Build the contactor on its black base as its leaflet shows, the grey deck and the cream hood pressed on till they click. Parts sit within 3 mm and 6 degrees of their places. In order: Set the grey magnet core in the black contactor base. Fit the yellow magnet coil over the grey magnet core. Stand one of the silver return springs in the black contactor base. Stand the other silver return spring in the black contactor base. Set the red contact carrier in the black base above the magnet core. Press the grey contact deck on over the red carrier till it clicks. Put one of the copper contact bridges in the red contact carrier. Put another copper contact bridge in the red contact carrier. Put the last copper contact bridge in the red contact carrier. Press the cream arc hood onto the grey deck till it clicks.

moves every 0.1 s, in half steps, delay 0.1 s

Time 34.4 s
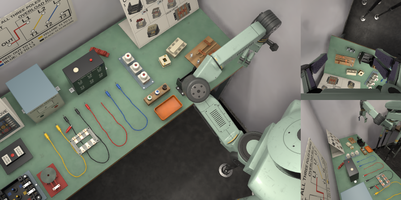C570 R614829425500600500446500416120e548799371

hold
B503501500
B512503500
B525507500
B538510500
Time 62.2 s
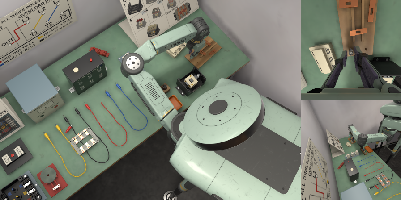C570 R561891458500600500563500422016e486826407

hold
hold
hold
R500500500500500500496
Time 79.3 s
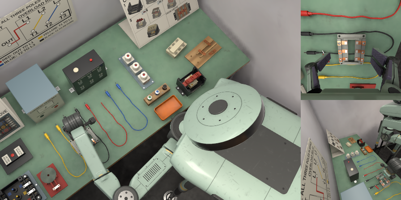C570 R429889344500600500563500422108e482834271

hold
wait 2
R500518498
R499534496
R499544496
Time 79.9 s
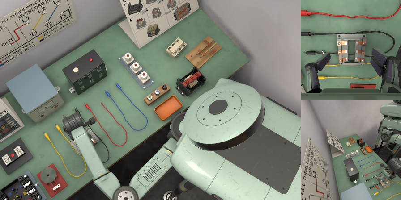C570 R429890344500600500563500422108e482835271

R500540498
R502532500
R500522500500500500472
R500512500
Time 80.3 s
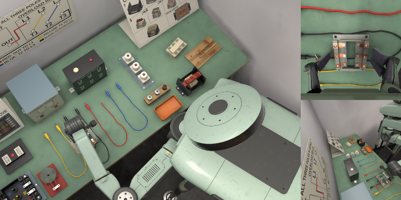C570 R429898344500600500563500422108e482838270

R500506500
hold
hold
hold
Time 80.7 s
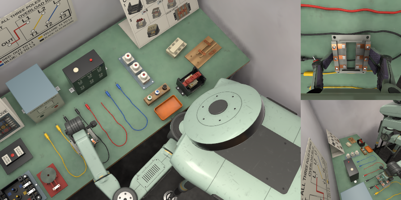C570 R429900344500600500563500422090e482839270

hold
hold
R500474500
R500444500
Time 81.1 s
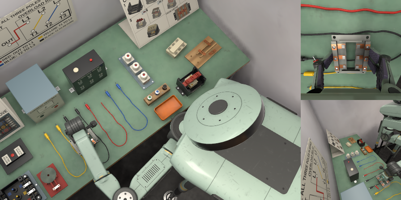C570 R429900344500600501563500422090e482839270

R500416500
R504406503
R516406515
R533418532
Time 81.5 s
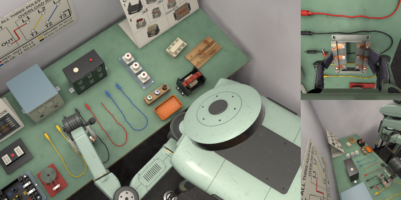C570 R429886344500600501563501422090e483832271

R557446557
R576474576
R590490591
R595494596
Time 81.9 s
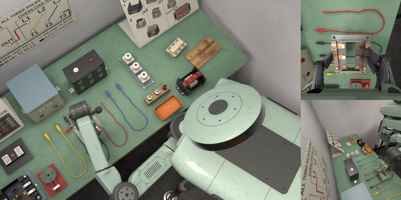C570 R440874354500600500563500422090e481824274

R601496597
R601496595
R604496593
R606496589
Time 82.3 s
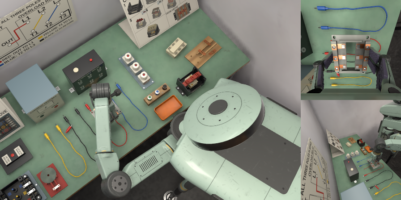C570 R460873374499600500563500422090e473819285

R613496586
R614496579500502498500e457484598
R619496573e455498610
R622496570e455510622
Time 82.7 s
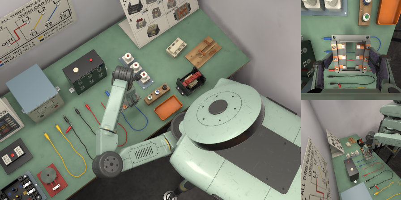C570 R482872391499600500563500422090e465812303

R623496562e468504626
R631496555e476506640
R632496549e489500644
R631496543e501504648
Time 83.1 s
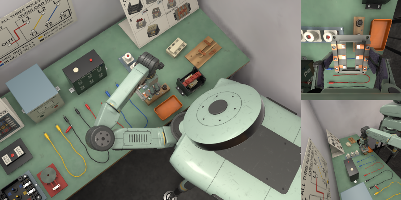C570 R507871404500600500562500422090e458813329

R631496539e518500653
R636496538e533502660
R626496534500502500500e545502650
R620496533e556498635
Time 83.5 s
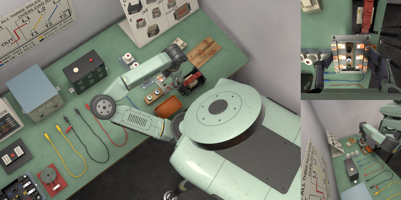C570 R533870413500600500562500422090e460812360

R599500527e554510613
R581504522e544516589
R556514516e533512558
R537520510e522508536
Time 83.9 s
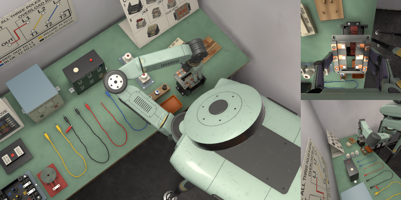C570 R555871419499600499562500421090e471813385

R517522505
R506518503
R500510500
R500504500
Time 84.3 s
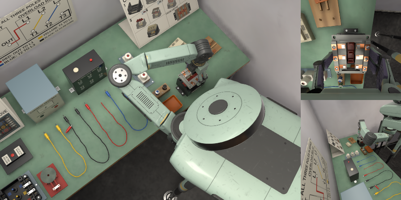C570 R560875420500600500562500421090e474815390

hold
hold
hold
R500514500502500500500
R500528500
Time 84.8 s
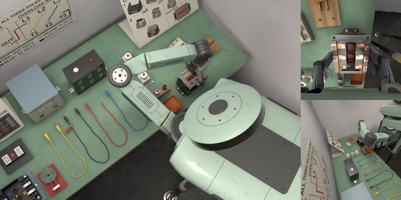C570 R560875420500600500562500421090e474815390

R500532500
R500524500
R500520500
R500518500
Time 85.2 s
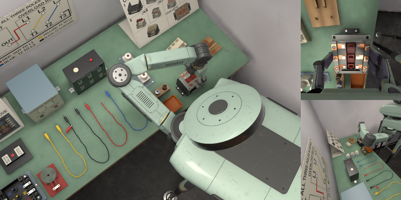C570 R560881420500600501562501421090e474817391

hold
R500504500
hold
R500502500500500500500
R500504500
R500508500
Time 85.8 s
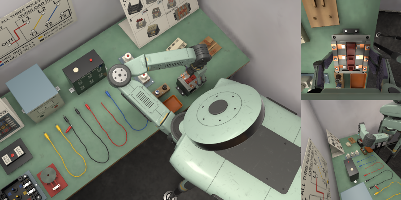C570 R560883420500600501562501421090e474818391

R500514500
R500518500
R500522500
R500522500
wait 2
R500508500
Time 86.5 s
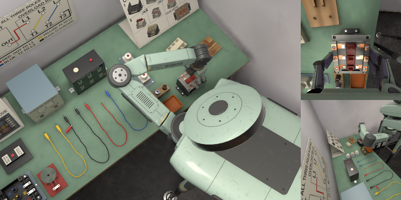C570 R560883420500600501562501421090e474818391

R500498500
R500494500
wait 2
R500496502
R500500502500500500510
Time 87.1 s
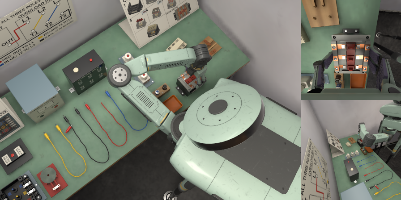C570 R560883420500600501562501421090e474818391

hold
hold
hold
R500500498
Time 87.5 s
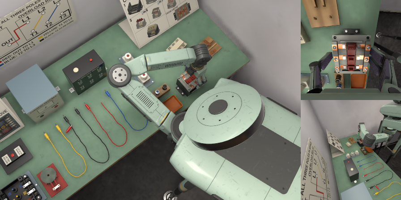C570 R560883420500600501562501421100e474818391

hold
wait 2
R502476502
R504454511500500500460
R514446537500496500500
